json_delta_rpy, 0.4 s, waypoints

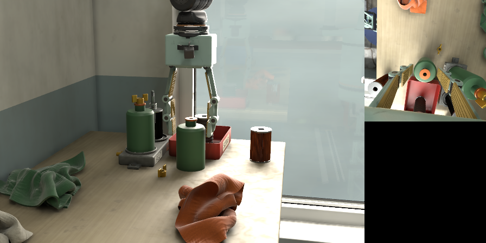R 292 631 112, 0 0 -100, 1 100 0, 88. Base. Camera -934 375 436, 95 22 -24, 22 -98 0

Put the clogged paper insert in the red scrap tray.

{"arm": {"position": {"x": 21.1, "y": 20.5, "z": 72.3}, "rotation": {"roll": -0.1, "pitch": 0.0, "yaw": 0.0}, "grip": 0.46}}
